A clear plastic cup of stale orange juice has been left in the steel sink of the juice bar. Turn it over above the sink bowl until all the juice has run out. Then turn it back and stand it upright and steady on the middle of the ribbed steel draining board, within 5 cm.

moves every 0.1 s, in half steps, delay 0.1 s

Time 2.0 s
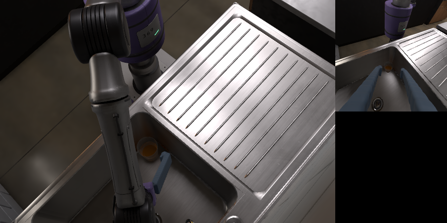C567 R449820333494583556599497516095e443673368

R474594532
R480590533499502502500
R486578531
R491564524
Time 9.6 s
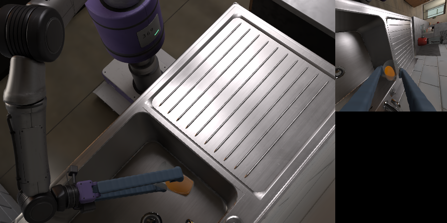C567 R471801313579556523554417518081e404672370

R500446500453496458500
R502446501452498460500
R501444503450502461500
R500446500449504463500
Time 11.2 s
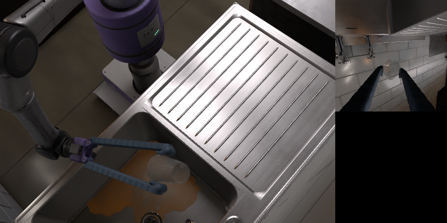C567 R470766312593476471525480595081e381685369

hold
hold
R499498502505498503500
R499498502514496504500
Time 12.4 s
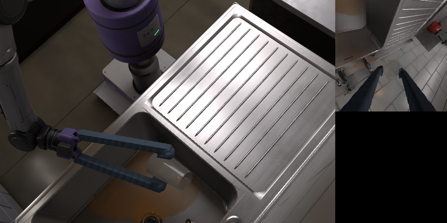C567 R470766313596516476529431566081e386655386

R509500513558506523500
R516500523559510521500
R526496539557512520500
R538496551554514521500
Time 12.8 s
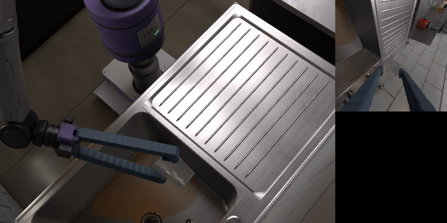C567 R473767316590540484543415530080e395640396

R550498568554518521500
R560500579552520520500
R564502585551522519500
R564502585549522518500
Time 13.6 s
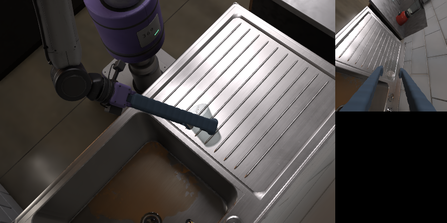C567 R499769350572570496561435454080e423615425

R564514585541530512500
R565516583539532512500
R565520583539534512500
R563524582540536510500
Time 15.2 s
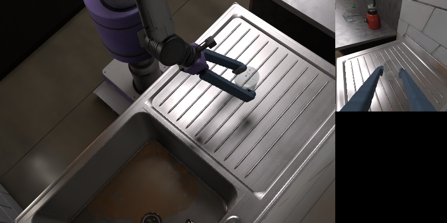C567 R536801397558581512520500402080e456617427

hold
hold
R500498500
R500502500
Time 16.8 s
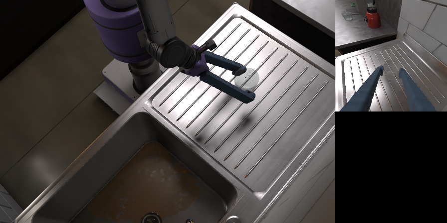C567 R536804397558581512520500402080e457619424

hold
R498498499500500500500
hold
hold
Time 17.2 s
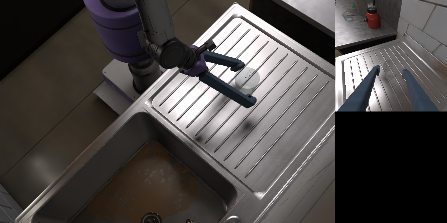C567 R536804397558581512520500402117e457619424

hold
R497492501
R489484499
R479468497
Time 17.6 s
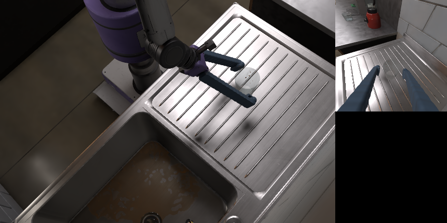C567 R535803397558581512520500402117e456619424

R467448495
R457432493
R451418491
R453412491
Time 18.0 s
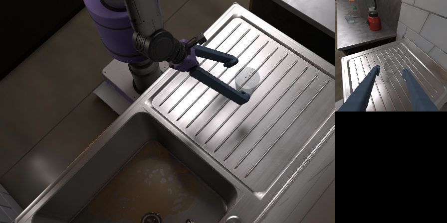C567 R528792396558580512520500402117e449613432

R459414494
R463422494
R472434494
R480450495
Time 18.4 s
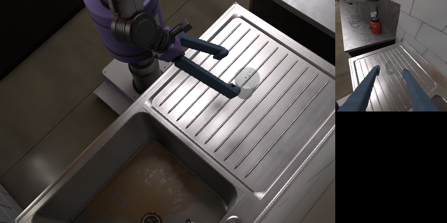C567 R519774394558580512520500402117e439606447

R487466499
R492478498
hold
R500494500
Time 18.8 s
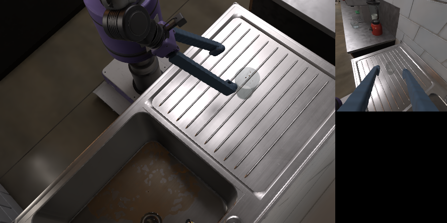C567 R517768393558581512520500402117e437603452

hold
R499498502
hold
hold
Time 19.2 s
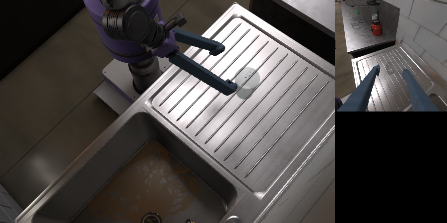C567 R517768393558581513521500402117e437603453

hold
R499498502
hold
hold
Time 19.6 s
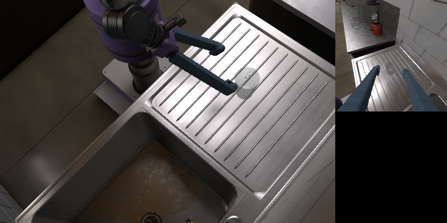C567 R517768393558581513521500402117e437603452

hold
R500498500
hold
hold
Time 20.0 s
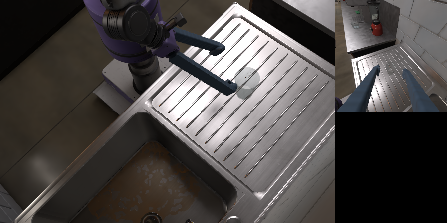C567 R517768393558581513521500402117e437603452

hold
hold
hold
hold
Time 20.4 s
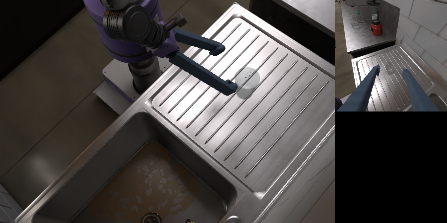C567 R517768393558581513521500402117e437603452

hold
hold
hold
hold
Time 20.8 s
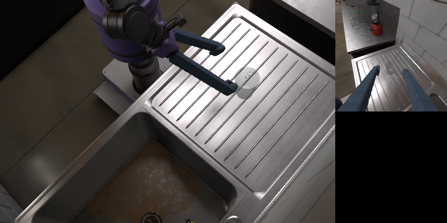C567 R517768393558581513521500402117e437603452

hold
hold
hold
hold
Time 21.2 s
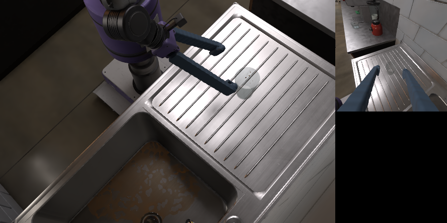C567 R517768393558581513521500402117e437603452

done
